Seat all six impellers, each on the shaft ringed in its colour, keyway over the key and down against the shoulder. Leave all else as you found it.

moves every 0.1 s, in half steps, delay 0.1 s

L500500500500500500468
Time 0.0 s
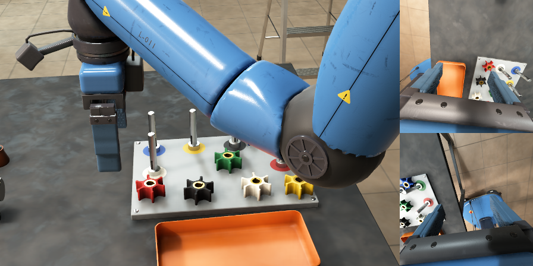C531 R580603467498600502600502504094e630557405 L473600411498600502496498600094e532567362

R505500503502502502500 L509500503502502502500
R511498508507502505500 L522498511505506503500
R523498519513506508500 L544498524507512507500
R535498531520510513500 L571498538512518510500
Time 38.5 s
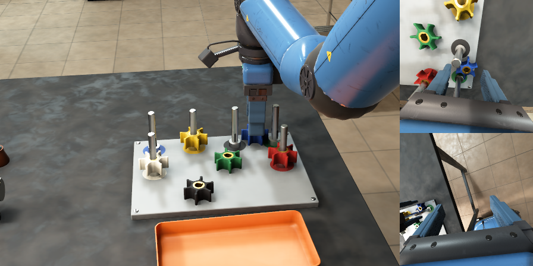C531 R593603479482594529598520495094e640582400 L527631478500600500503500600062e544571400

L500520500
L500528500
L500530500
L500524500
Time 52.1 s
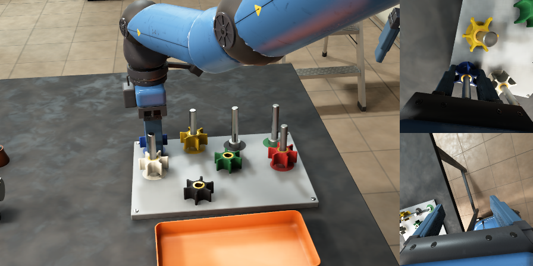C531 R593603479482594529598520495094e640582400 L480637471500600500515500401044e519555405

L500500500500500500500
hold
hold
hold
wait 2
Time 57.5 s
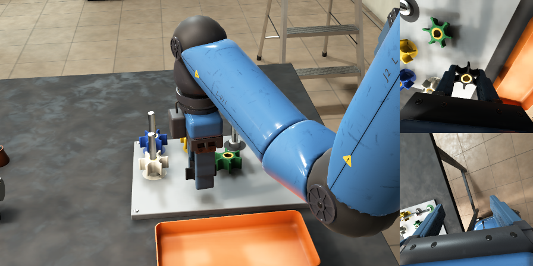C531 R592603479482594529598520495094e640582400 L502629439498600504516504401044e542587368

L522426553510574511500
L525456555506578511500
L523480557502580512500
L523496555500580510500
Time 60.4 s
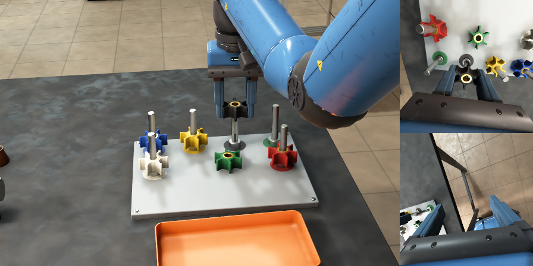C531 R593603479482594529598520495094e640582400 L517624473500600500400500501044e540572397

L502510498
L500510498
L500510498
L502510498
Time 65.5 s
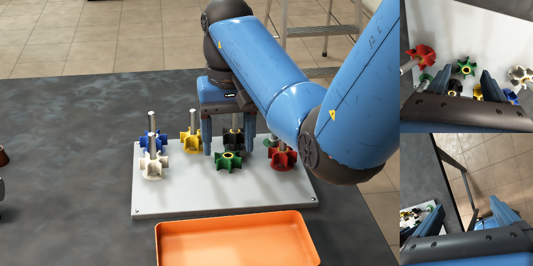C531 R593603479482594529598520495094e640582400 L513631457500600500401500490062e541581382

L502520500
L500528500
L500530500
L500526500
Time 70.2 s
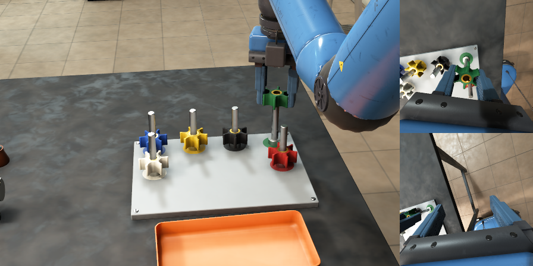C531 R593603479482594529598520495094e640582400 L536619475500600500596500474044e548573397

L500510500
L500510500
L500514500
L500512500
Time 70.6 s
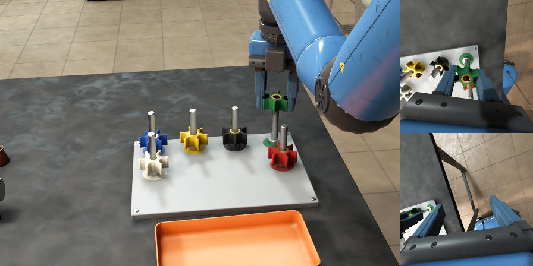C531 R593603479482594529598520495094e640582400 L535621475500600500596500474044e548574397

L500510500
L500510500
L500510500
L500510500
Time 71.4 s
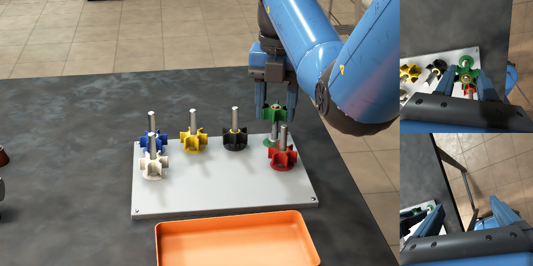C531 R592603479482594529598520495094e640582400 L535626475500600500596500474044e548574396

L500510500
L500510500
L500510500
L500510500
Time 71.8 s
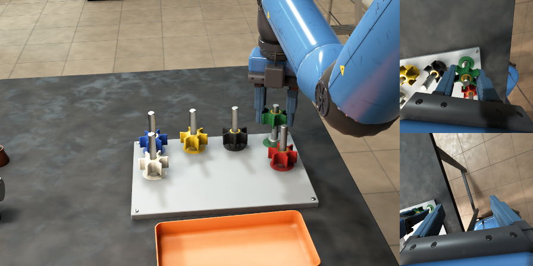C531 R593603479482594529598520495094e640582400 L535629475500600500596500474044e548574396

L500510500
L500508500
L500508500
L500510500
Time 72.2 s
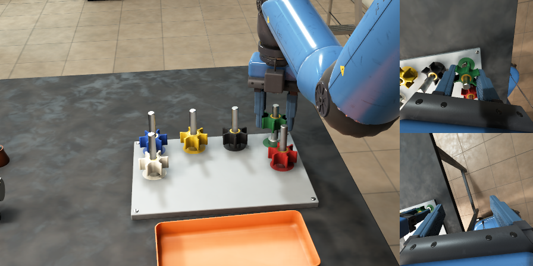C531 R593603479482594529598520495094e640582400 L535631475500600500596500474044e548574396

L500510500
L500510500
L500510500
L500510500
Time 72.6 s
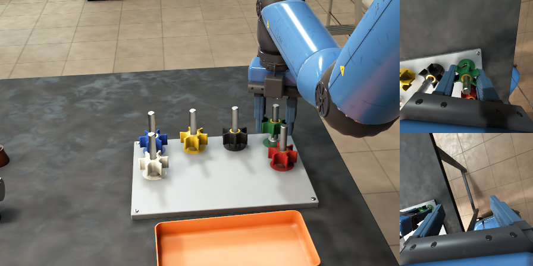C531 R592603479482594529598520495094e640582400 L535633475500600500596500474044e548574396

L500510500
L500510500
L500510500
L500510500
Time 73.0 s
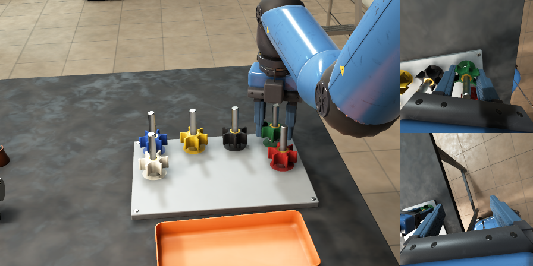C531 R593603479482594529598520495094e640582400 L535636475500600500596500474044e548574396

L500510500
L500506500
hold
hold
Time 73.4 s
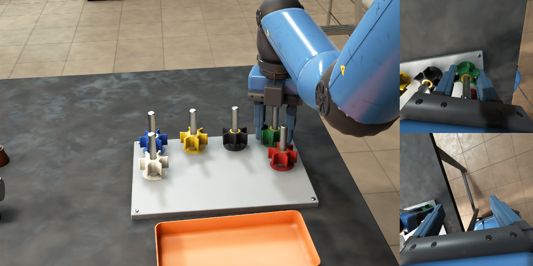C531 R593603479482594529598520495094e640582400 L535637475500600500596500474044e548574396

L500500500
hold
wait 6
L500500500500500500512
hold
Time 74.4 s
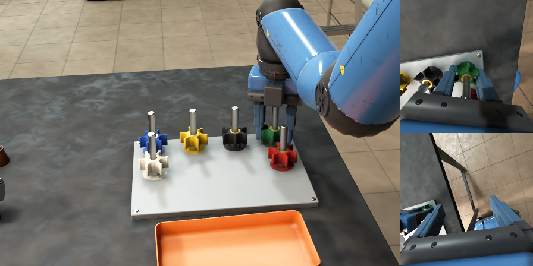C531 R593603479482594529598520495094e640582400 L535637475500600500596500474044e548574396

hold
hold
hold
L500486500
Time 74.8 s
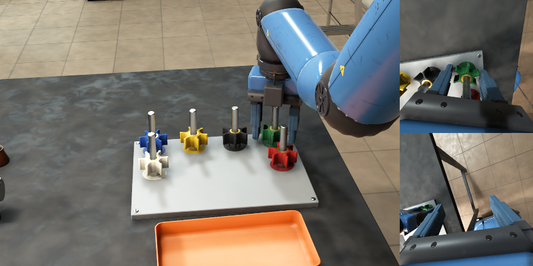C531 R592603479482594529598520495094e640582400 L535637475500600500596500474056e548574396

L500464500
L502434490504500501500
L504408475509500503500
L509406454517500503500
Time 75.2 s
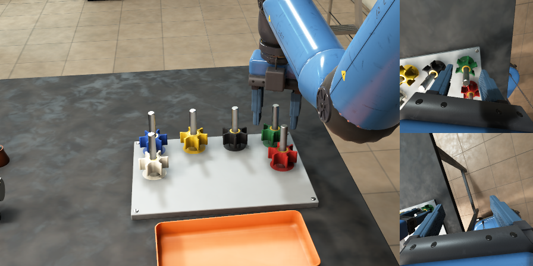C531 R592603479482594529598520495094e640582400 L536626473499600503596501474056e548575394

L513424437523500505500
L513442425527500504500
L513462415531500505500
L515484403537500506500
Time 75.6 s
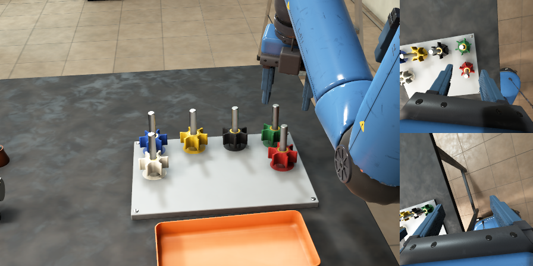C531 R593603479482594529598520495094e640582400 L538611460496598522596509475056e551585378

L515494415533502505500
L509498442521500503500
L506500471510500500500
hold
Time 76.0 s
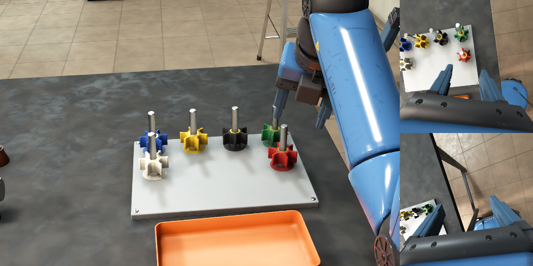C531 R593602479482594529598520495094e640582400 L540609443493591541596517477056e555592351

hold
hold
hold
hold
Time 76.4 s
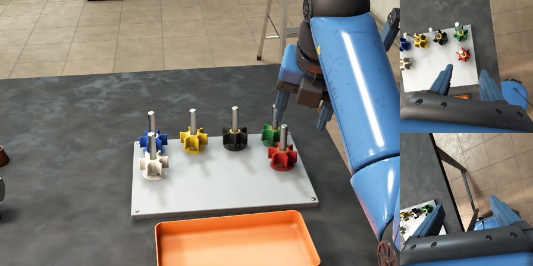C531 R592603479482594529598520495094e640582400 L541609444494591542596517477056e556592348

hold
hold
hold
hold
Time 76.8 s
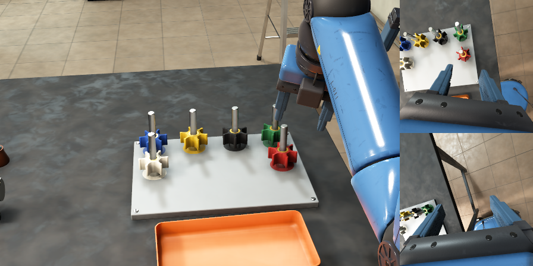C531 R593603479482594529598520495094e640582400 L541609443494591542596517477056e556592348

hold
hold
hold
hold
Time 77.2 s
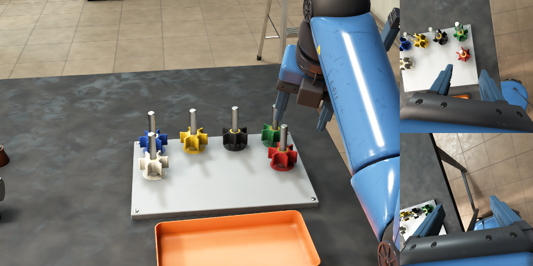C531 R593603479482594529598520495094e640582400 L541609443494591542596517477056e556592348

hold
hold
hold
hold
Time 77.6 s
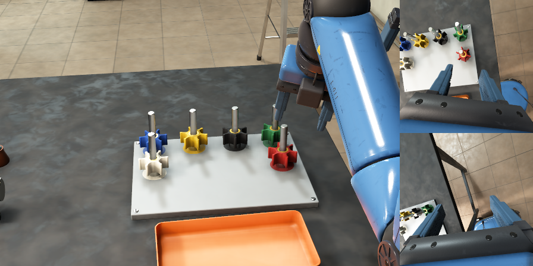C531 R593603479482594529598520495094e640582400 L541609443494591542596517477056e556592348

done
